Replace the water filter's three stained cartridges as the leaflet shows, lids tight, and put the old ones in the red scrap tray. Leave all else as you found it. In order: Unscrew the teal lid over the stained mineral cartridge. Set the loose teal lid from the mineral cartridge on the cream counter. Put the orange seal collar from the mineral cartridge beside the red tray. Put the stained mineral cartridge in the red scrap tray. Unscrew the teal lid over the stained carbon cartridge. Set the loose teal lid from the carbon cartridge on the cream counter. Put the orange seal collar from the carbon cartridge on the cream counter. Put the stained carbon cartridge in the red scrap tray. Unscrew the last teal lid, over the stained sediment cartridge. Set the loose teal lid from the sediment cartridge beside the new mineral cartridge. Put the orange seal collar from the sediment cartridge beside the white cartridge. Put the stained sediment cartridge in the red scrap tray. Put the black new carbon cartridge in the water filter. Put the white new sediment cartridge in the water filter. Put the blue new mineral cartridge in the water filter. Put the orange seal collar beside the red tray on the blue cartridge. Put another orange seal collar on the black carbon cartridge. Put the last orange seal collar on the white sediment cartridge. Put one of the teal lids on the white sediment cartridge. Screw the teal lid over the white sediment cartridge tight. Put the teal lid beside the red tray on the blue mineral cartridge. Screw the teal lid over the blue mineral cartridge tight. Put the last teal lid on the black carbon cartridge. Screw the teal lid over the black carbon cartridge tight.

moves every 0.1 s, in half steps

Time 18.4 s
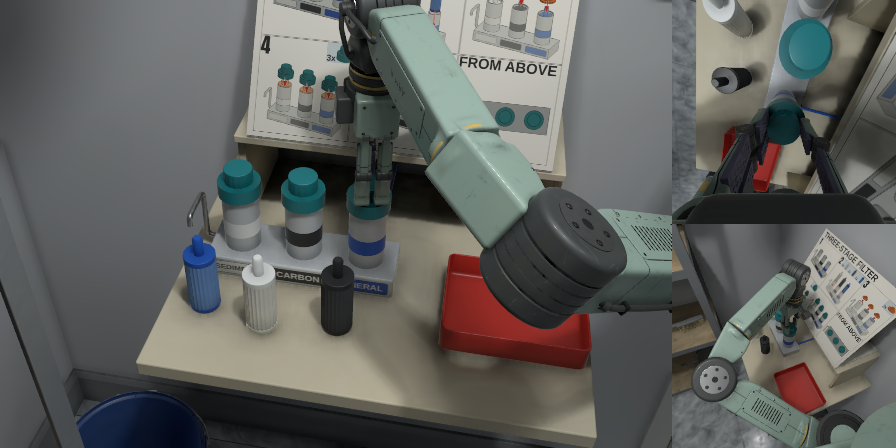C541 R513654451500600500481500598038e548613370

R500500500500386500500e499502501
R500500500500386500500e499502501
R500500500500386500500e497504500
R500500500500386500500e500500500
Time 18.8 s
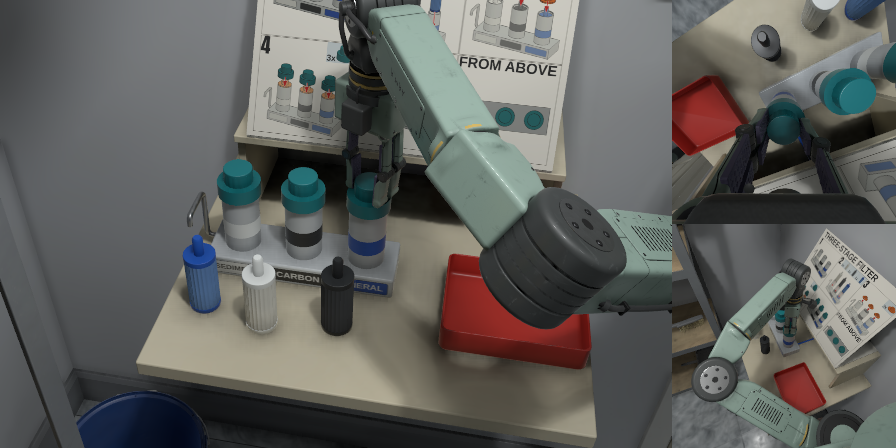C541 R513654451500600500420500560038e548613370

R500500500500386500500e500500500
R501500501500386500500e506492500
R501500501500386500500e503494500
R500500500500384500500e496506499
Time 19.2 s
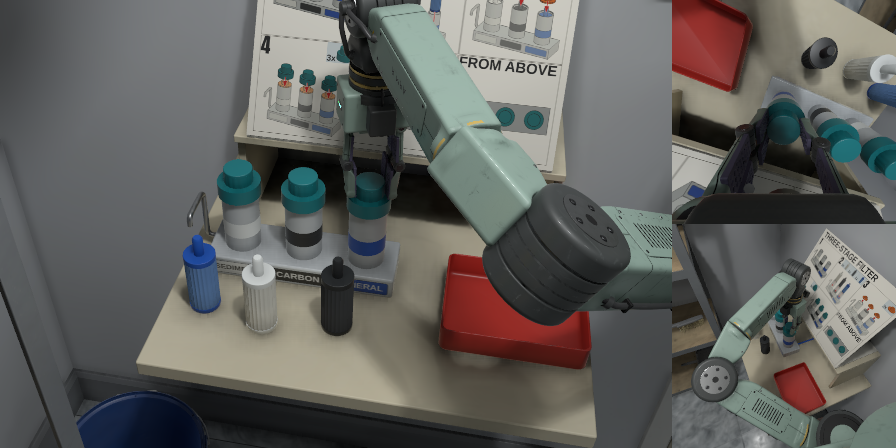C541 R513654451500600500404500471038e548612370

R500500500500388500500e497504500
R499500501500384500500e500502500
R499500501500386500500e497504500
R499500501500384500500e500498500
